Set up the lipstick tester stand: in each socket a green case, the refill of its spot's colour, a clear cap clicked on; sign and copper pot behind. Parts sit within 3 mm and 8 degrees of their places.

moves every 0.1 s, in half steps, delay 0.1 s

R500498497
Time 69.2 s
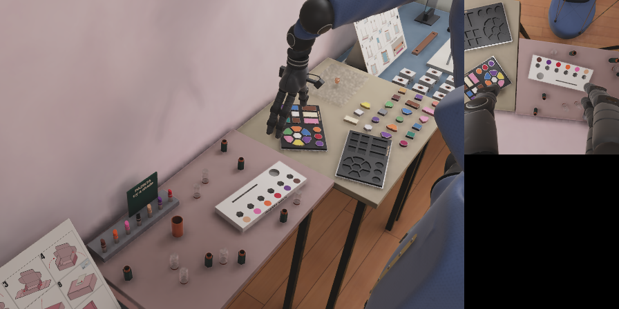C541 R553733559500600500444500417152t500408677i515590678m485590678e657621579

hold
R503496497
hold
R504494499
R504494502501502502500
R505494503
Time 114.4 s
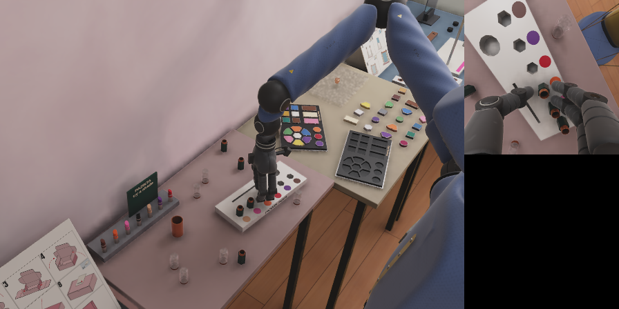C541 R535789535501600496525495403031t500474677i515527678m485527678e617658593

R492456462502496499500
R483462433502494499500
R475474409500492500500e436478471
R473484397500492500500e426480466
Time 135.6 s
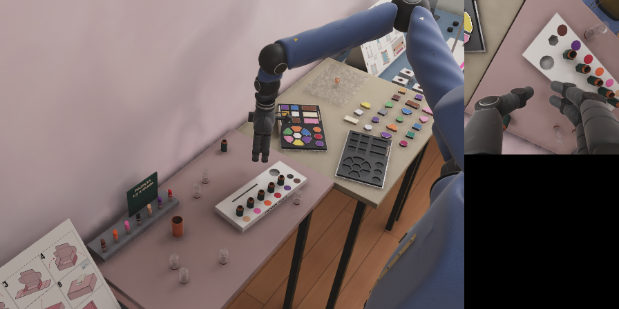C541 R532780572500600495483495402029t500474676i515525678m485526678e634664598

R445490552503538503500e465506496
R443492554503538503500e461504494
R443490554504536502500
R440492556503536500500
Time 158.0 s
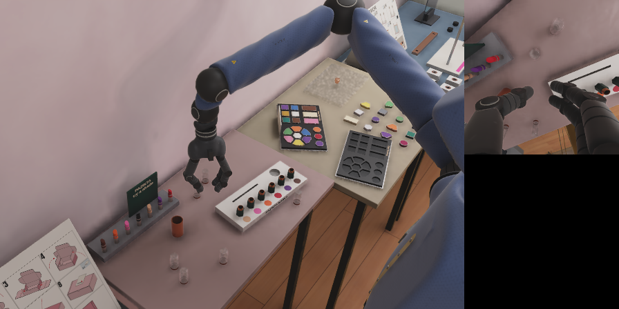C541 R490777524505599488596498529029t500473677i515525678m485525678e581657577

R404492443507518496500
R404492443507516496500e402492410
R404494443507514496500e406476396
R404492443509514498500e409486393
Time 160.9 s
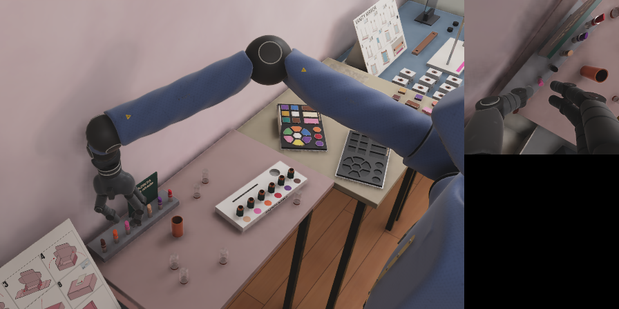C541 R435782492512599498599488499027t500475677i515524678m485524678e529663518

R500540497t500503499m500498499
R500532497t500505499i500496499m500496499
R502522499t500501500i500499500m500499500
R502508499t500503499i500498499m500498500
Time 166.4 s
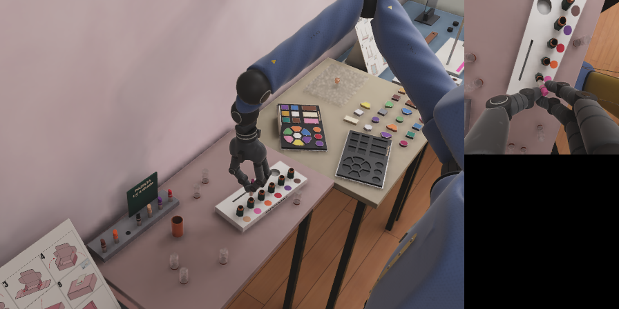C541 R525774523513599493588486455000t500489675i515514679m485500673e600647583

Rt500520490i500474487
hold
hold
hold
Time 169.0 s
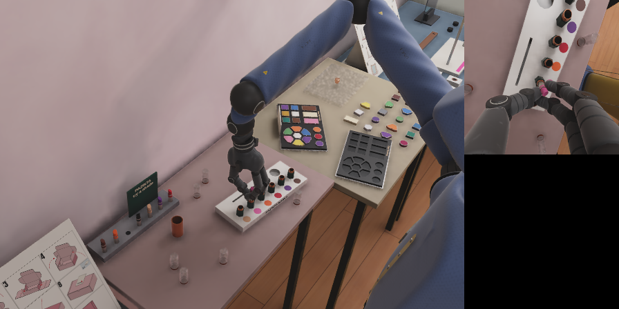C541 R525782523516599494587483455000t500489675i515514679m485500673e595651582

R500510497
R502510496
R500510497
R500512497
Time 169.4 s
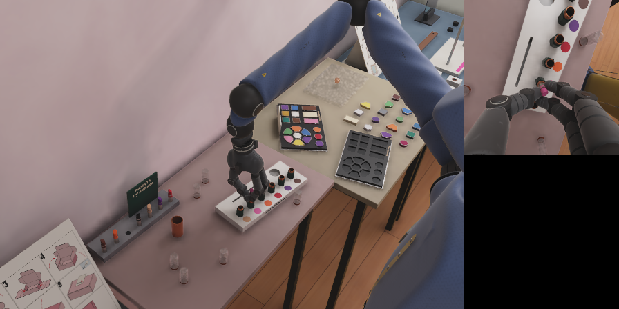C541 R525784523516599494587483454000t500489675i515514679m485500673e594653582

R500510497
R502508496
R500498497
hold
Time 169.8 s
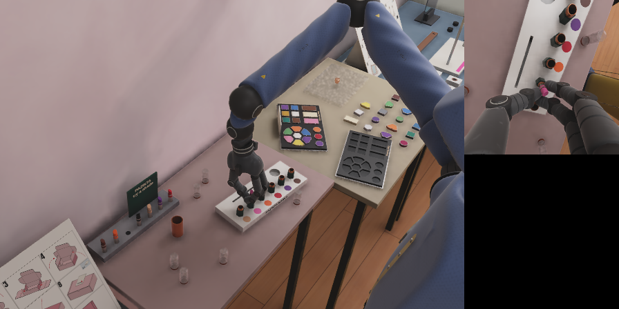C541 R525785523516599494587483454000t500489675i515514679m485500673e594654582

hold
hold
hold
hold
R502498496t500512495i500483493m500496498
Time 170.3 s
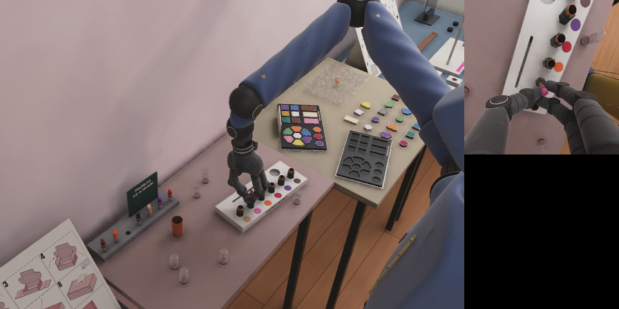C541 R525785523516599494587483454000t500489675i515514679m485500673e594654583

Rt500502499i500497499m500499500
Rt500499500i500501500m500501500
Rt500498500i500502500m500503500
Rt500497500i500503500m500504500
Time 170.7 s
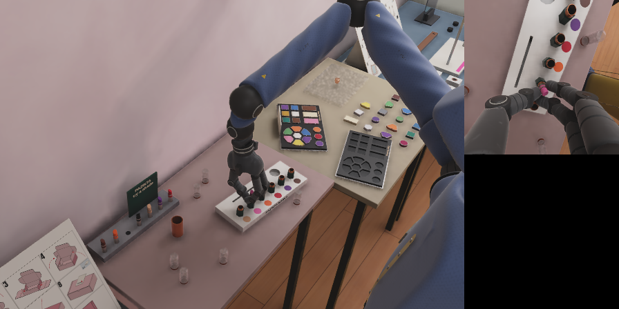C541 R525785523516599494587483455000t500487676i515516679m485501674e594654583

Rt500493500i500505499m500510501
Rt500490500i500507499m500514503
R500498497t500493500i500503499m500514503
Rt500497501m500510503
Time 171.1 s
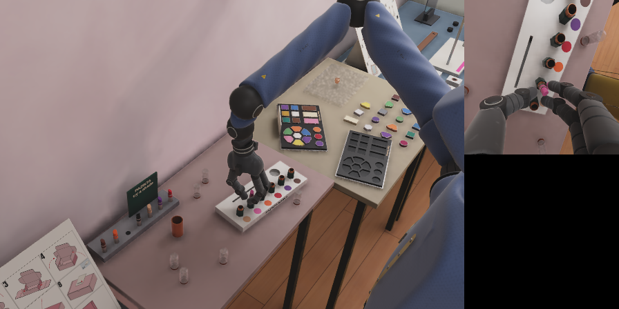C541 R525785523516599494587483455018t500478676i515522678m485514676e594654583

Ri500499500m500506502
R500490497m500504501
R500474497m500502501
R495454494500502500500
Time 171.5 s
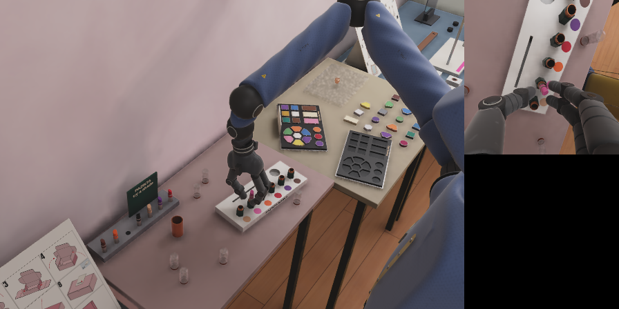C541 R525783523516599494588483455021t500478677i515522678m485520678e595653582

R480440488500504500500
R458442478500508500500
R426464466500514503500e453488469
R406488457500520503500e432504463
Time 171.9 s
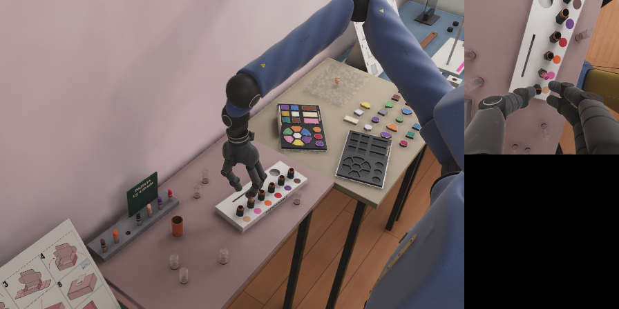C541 R519774520515599493585484451021t500478677i515521678m485521678e594648580

R399496455498522501500e425514461
R401498455498524501500e428520464
R401496455498524504500e432520463
R401496455500526506500
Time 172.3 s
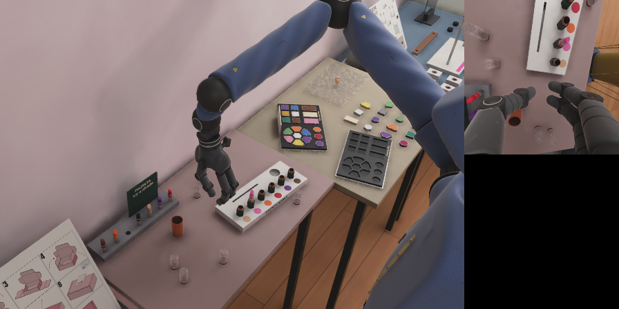C541 R495773510513599490575484436021t500478677i515521678m485521678e575650569

R401494455500526506500
R400494454500528506500
R399496455500528506500
R400496457500528506500
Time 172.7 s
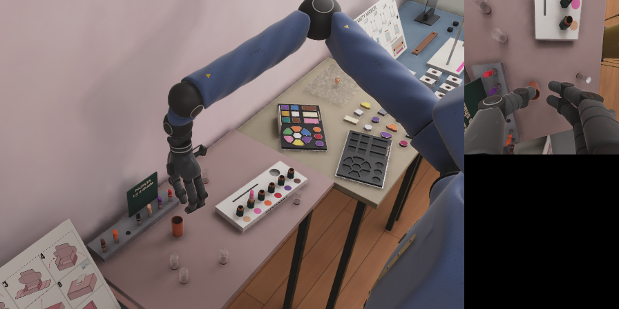C541 R473773501508599487562485423021t500478677i515521678m485521678e561655560

R401496455500528506500e437524448
R401496455500528506500e438522443
R400496454500528506500e438524440
R400496454500526506500
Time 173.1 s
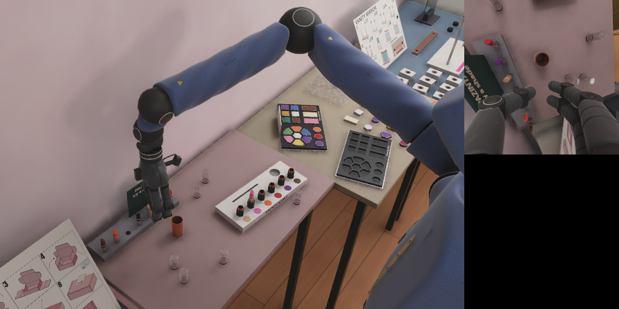C541 R452772491503599485545486412021t500478677i515521678m485521678e548659548

R399494455500526506500
R400498457500524506500
R401500455500522506500
R410504459501520504500
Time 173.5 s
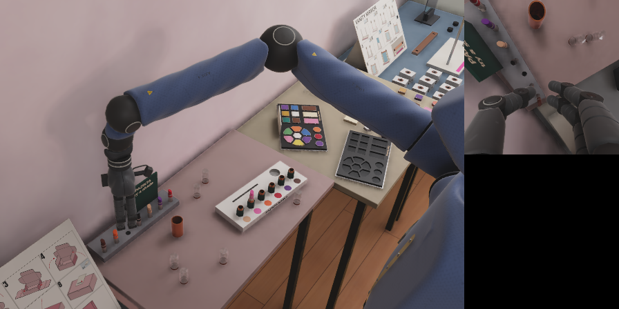C541 R431772482498599484530485406021t500478677i515521678m485521678e535665532

R426516466500516503500
R449524478500512503500
R472524489501508504500
R490518495
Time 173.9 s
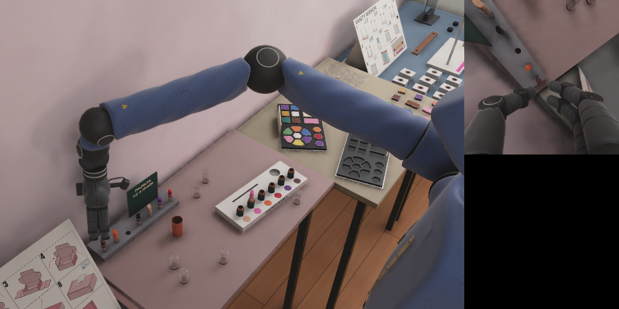C541 R419776477496599484521485403021t500478677i515521678m485521678e528671521

R499514498
R502508499
hold
hold
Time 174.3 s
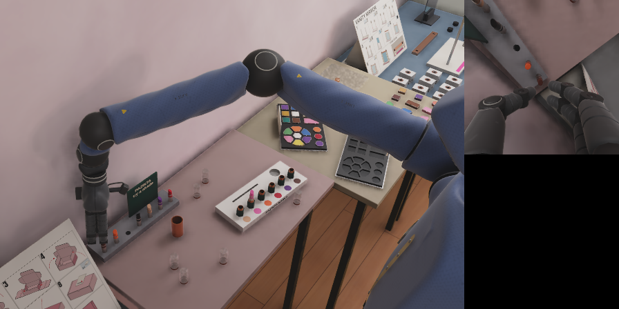C541 R419779477495599484521486403021t500478677i515521678m485521678e528673522

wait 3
R502514499500502500500
R502532499e492522494
R502544499
R502542496
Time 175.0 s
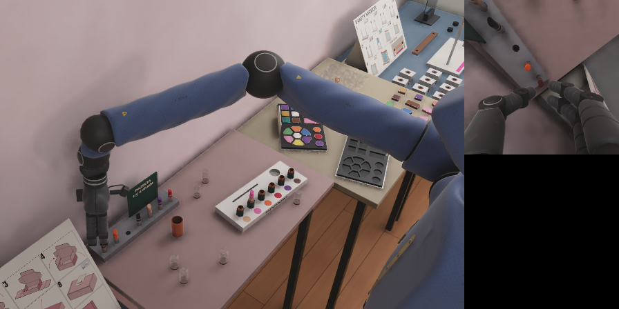C541 R419783477495599484520486403021t500478677i515521678m485521678e527675522

R503534497
R502520499
R502508499
hold
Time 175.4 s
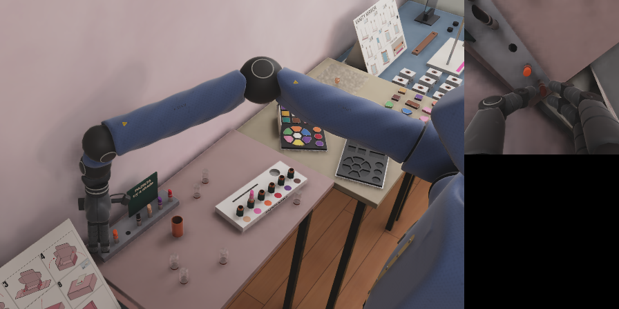C541 R419790477495599484520486403021t500478677i515521678m485521678e527679522

hold
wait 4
Rt500505500i500495500m500495500
R503498497
Rt500505500i500495500m500495500
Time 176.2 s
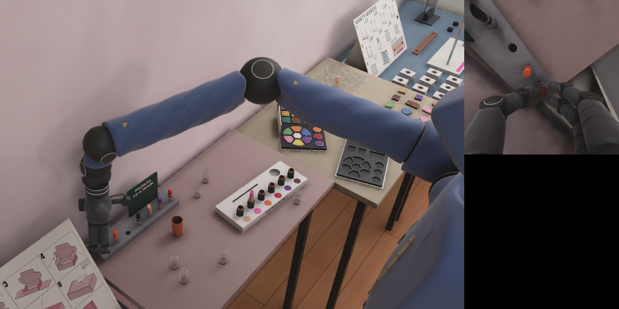C541 R419790477495599484520486403016t500480677i515519678m485519678e527679522

Rt500505500i500495500m500494500
Rt500505500i500495500m500495500
Rt500505500i500495500m500494500
Rt500500499i500500499m500494500
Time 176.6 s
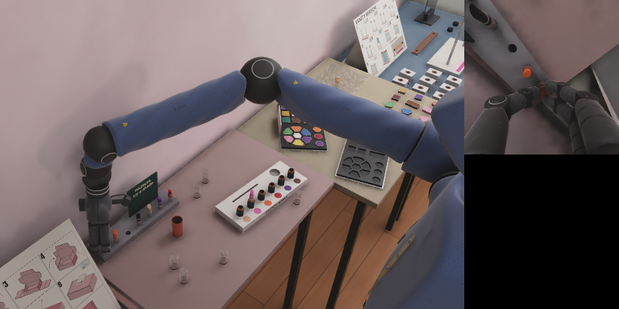C541 R419790477495599484520486403005t500486677i515515679m485512678e527679523

Rt500502499i500497499m500499500
Rt500505498i500495498m500498499
Rt500509497i500493498m500497498
Ri500492497m500496497
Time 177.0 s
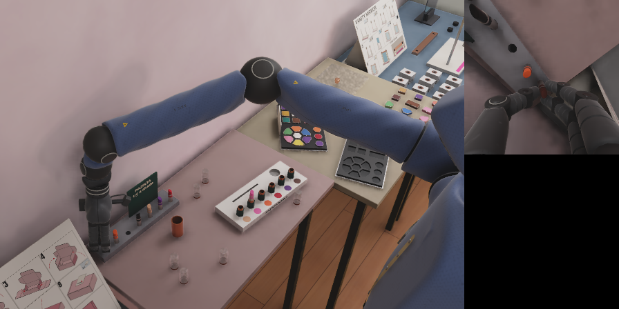C541 R419790477495599484520486403003t500486677i515515679m485509678e527679523

Rt500508497i500491497m500497498
hold
hold
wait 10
Rt500513494i500485494m500495498
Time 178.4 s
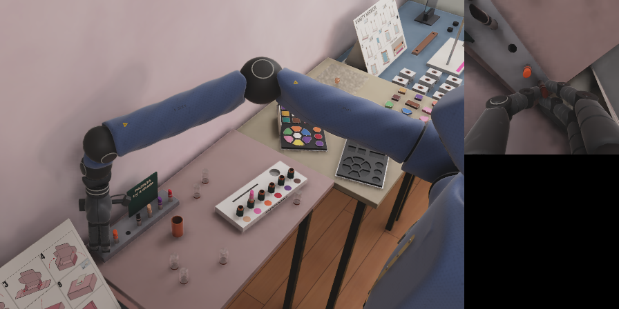C541 R419790477495599484520486403000t500488676i515515679m485505676e527679523

R502494499t500521490i500479491m500489495
R502482499t500523488i500476489m500487494
R502466499i500475489
R504452499500498500500
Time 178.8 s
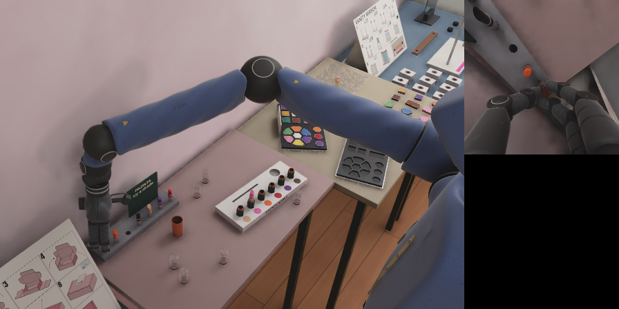C541 R419787477495599484520486403000t500490676i515515679m485500674e528677523

R511442504
R531432515500494500500
R556430529499492498500
R578440542499492498500e550454568
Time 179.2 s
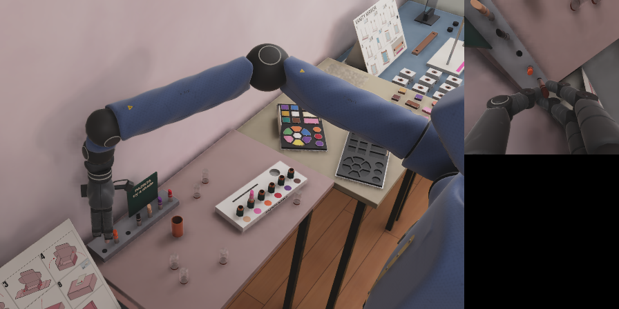C541 R425774481495599484524486404000t500490676i515515679m485500674e533668530

R590460550500492497500e561460577
R596474555500490497500
R596484555499488498500
R596492555497488497500
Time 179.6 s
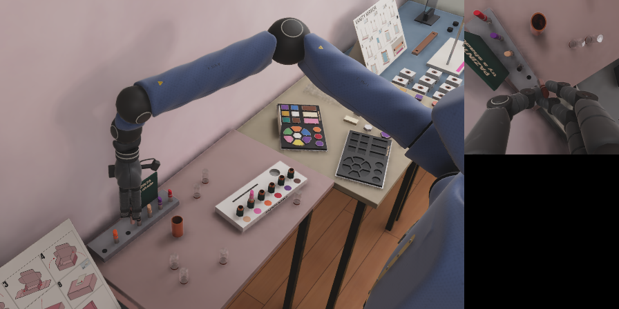C541 R444768492496599484530486406000t500490676i515515679m485500674e548661548

R598498553499488496500
R599502555499488496500e570492569
R599502555500488497500e573492567
R599500555500488497500e574492563
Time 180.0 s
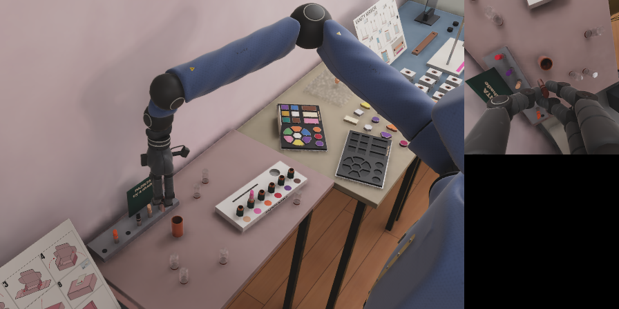C541 R464768504499599483538485409000t500490676i515515679m485500674e564659564

R598500553500486497500e575498560
R598500553499486496500i500474488e578496557
R598500553499488496500e579496553
R596500555500488497500e583496551
